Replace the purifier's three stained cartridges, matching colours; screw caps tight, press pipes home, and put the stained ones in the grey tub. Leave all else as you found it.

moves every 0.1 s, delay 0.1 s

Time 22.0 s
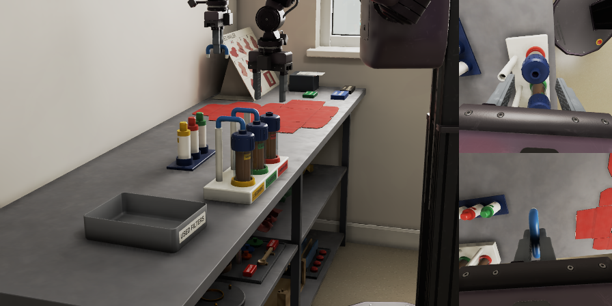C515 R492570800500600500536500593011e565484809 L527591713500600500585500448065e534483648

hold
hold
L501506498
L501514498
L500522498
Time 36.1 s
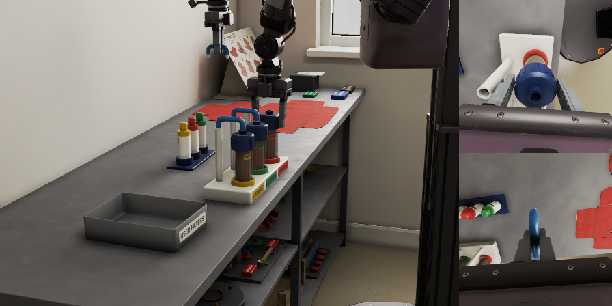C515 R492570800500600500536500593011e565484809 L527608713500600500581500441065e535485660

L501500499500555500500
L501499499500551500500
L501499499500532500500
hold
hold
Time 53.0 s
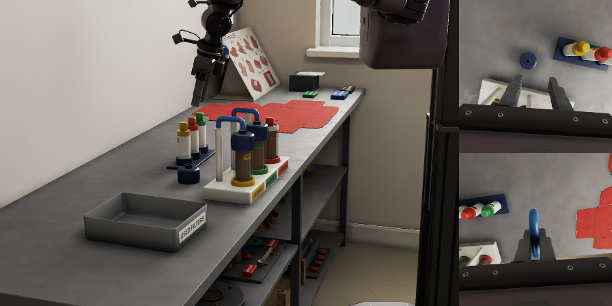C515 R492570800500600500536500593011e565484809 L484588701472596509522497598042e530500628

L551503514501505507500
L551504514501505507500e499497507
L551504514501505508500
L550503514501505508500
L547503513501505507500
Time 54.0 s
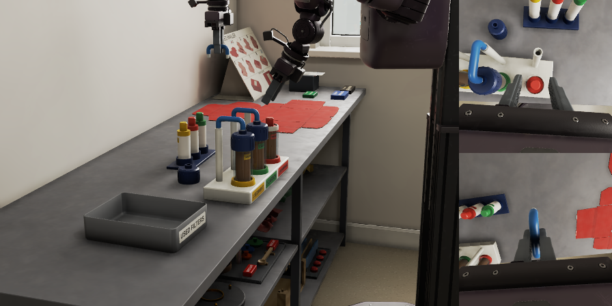C515 R492570800500600500536500593011e565484809 L526591713453586518537500593042e529495644

hold
L501500499
L502503500
L502509500
L502517499
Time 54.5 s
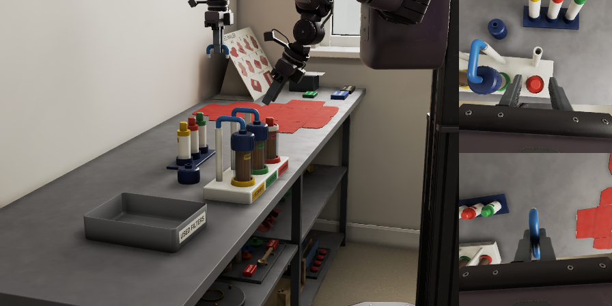C515 R492570800500600500536500593011e565484809 L526592713453587518536500593042e528497644

L502523499
L502523499
L501520499
L501514499
L502510499
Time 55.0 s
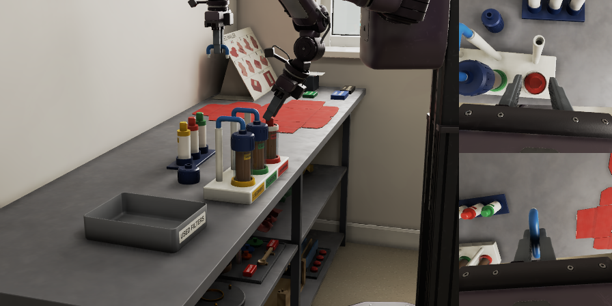C515 R492570800500600500536500593011e565484809 L526604713453587518536500593042e526504647

hold
hold
L501499499500500499475
hold
hold
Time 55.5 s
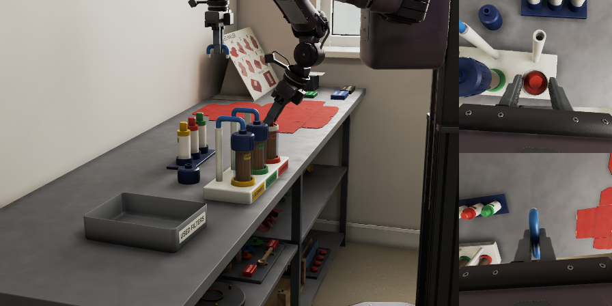C515 R492570800500600500536500593011e565484809 L526606713454587518536500593042e526505647

hold
hold
hold
hold
hold
L501500499501500501495
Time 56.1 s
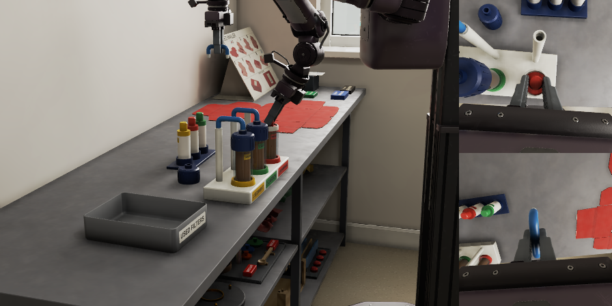C515 R492570800500600500536500593011e565484809 L526606713454587518537500593021e526505647

hold
L501500499500500500500
hold
hold
L501493499
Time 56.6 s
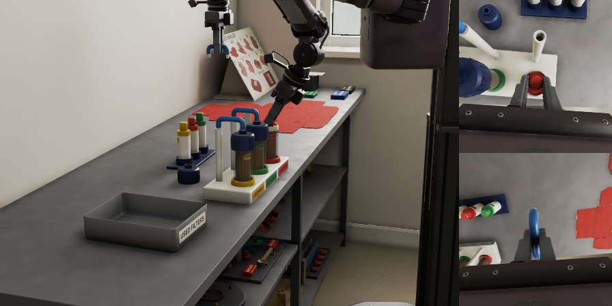C515 R492570800500600500536500593011e565484809 L526606713454587518537500593021e526505647

L501486499
L501477499
L502470499
L501466499e507478493
L501466500e508476493
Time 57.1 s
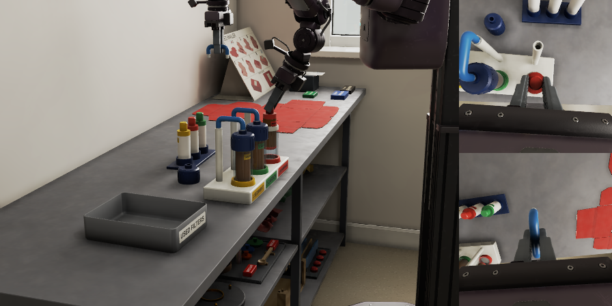C515 R492570800500600500536500593011e565484809 L526593713454587518537500593021e528497644

L501467500e512470494
L501467499e514469493
L501464499e513475489
L501460499e517472488
L500454499500499500500e523467486
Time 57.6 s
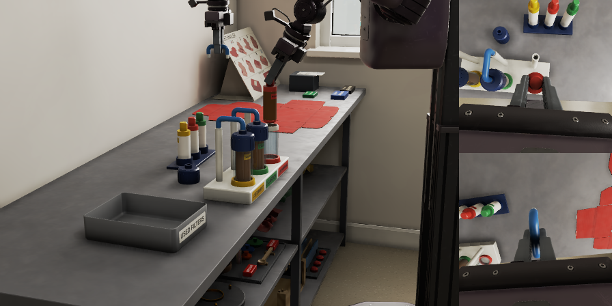C515 R492570800500600500536500593011e565484809 L526574713454587518537500593021e536480639

L499451498e524471483
L492452493e526473476
L483459486e523482471
L472480477e511500468
L464500471501499500500e501514468
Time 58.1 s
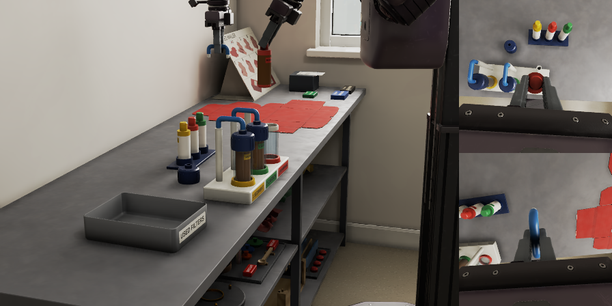C515 R492570800500600500536500593011e565484809 L519552708454587518536500593021e548469625

L460512469e497519471
L461516469
L463516470e495524476
L464516470500499501500e495525478
L463516469e497522481
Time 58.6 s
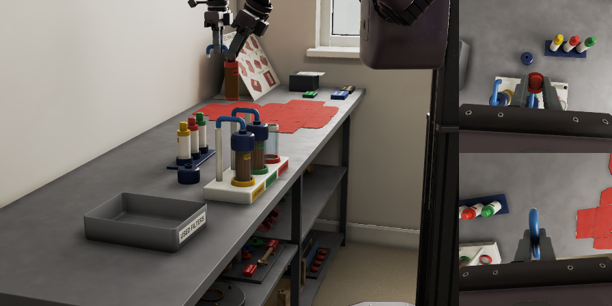C515 R492570800500600500536500593011e565484809 L496561692454587518535499594021e546481610

L463516469e499518484
L463517468
L464517467
L466516466
L469516465500499501500
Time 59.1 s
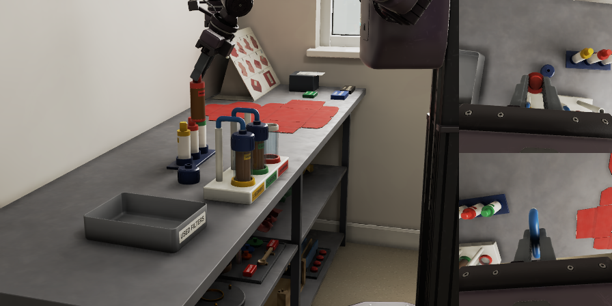C515 R492570800500600500536500593011e565484809 L475571674454587518534499594021e547491601

L471516462
L473516460
L476516459
L478517457e501519491
L478515457500499500500e500518493
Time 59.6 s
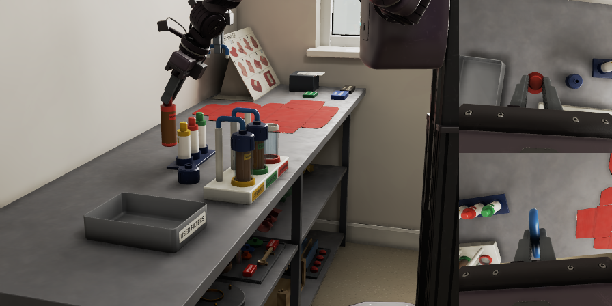C515 R492570799500600500536500593011e565484809 L460581652453587517534500594021e549500594

L479516457e499512497
L479516457
L479516457
L478515457e493517502
L479515457
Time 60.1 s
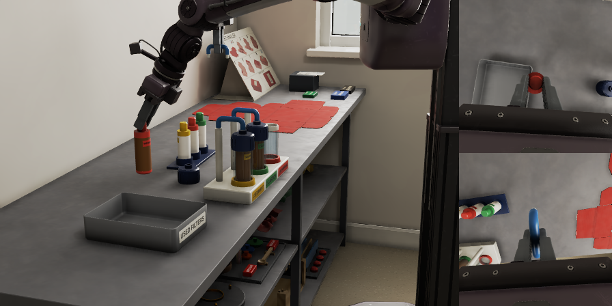C515 R492570799500600500536500593011e565484809 L447590628454587517533499594021e548507593

L481515460500499501500
L483513466
L488508476
L494504485
L498501494
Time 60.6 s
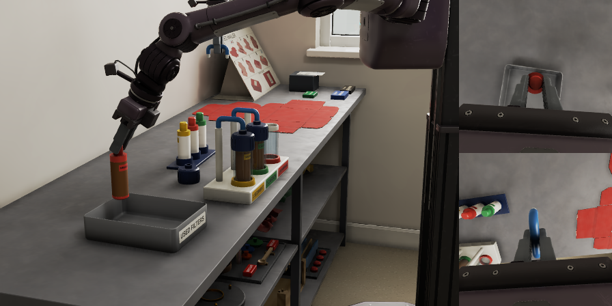C515 R492570799500600500536500593011e565484810 L438597612453587517532499595021e544512596

hold
L502498500
hold
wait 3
L502498501
hold
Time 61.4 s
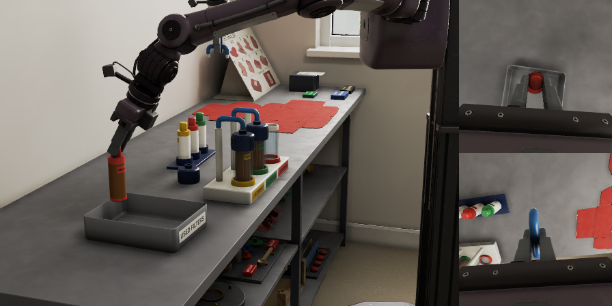C515 R492570799500600500536500593011e565484809 L438597612453587517532499595021e544512596

L502498501
hold
hold
L501504500
L501510500499499500500
L501520500
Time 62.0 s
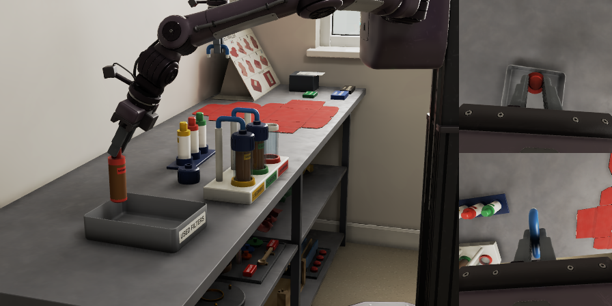C515 R492570799500600500536500593011e565484809 L438599612453587516532500595021e543513596

L501527501
L502528501
L501522500
L501516500
L502510501
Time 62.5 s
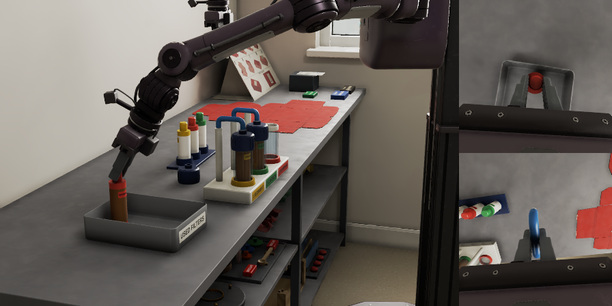C515 R492570799500600500536500593011e565484809 L437613611453587515531500595021e541521599

L502504501
hold
hold
hold
L501499500500500500500
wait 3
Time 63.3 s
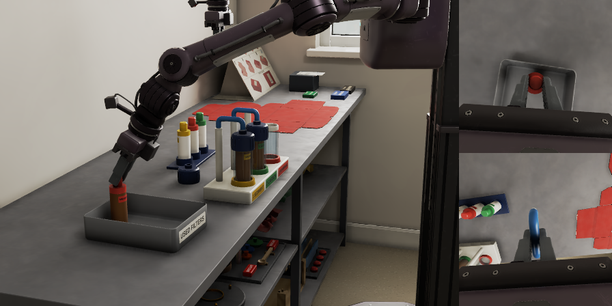C515 R492570799500600500536500593011e565484809 L437614612453587516531500595021e541521599

L501499500500500500515
hold
hold
hold
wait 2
L502497501
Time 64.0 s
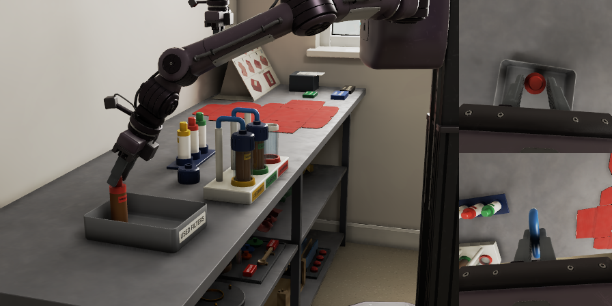C515 R492570799500600500536500593011e565484809 L437614612453587516531500595036e541521599

L502492501
L502484501500500500506
L503473503
L504468511
L508473527
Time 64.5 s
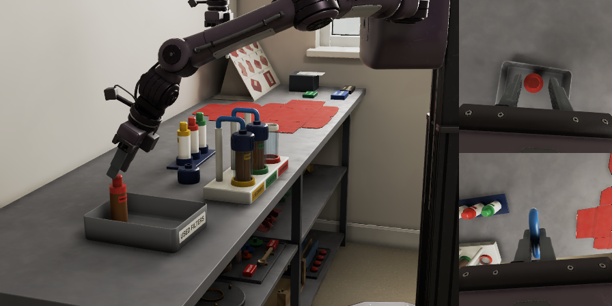C515 R492570799500600500536500593011e565484809 L438605613453587516531500595042e543516597

L511483542
L512492548
L513497550
L514499551
L513499551e488497515
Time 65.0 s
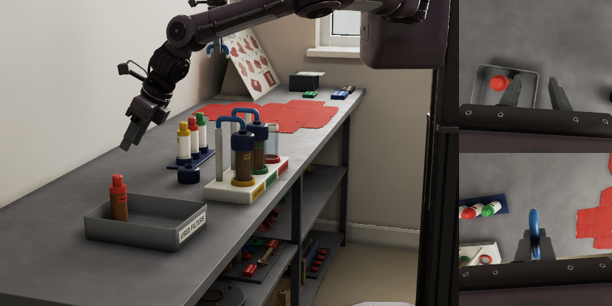C515 R492570799500600500536500593011e565484809 L444599637453587515531500595042e542513598

L513499550e486497518
L513498551e486497520
L514499551e485500522
L513499550
L513499550
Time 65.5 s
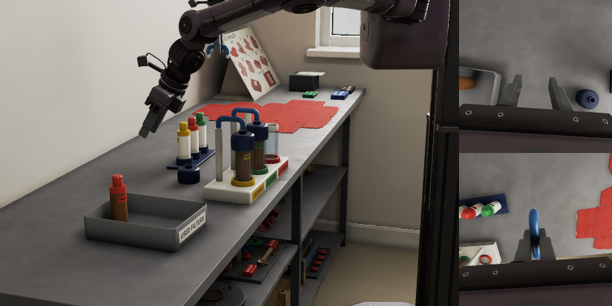C515 R492570800500600500536500593011e565484809 L451599665453587515531500595042e535511608

L513499550
L513499550
L513499550
L513499550e486502538
L513499550e488501540
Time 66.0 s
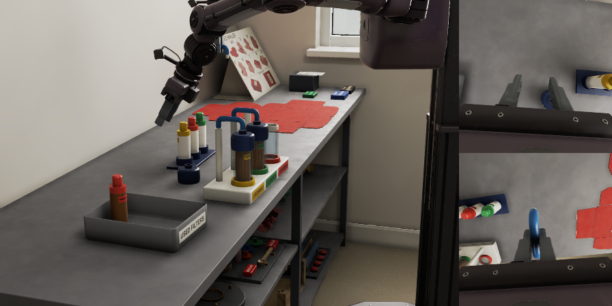C515 R492570800500600500536500593011e565484809 L458599693453587516531500595042e528512625

L513499549
L514499549
L513499549
L513498549
L513499549
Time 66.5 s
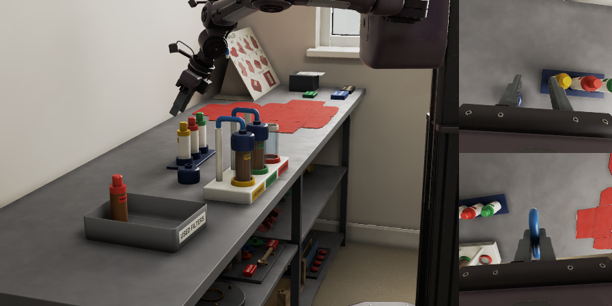C515 R492570800500600500536500593011e565484809 L465599721453587515531500595042e525514647

L513499547
L512498544
L510498536
L508499525
L505499513
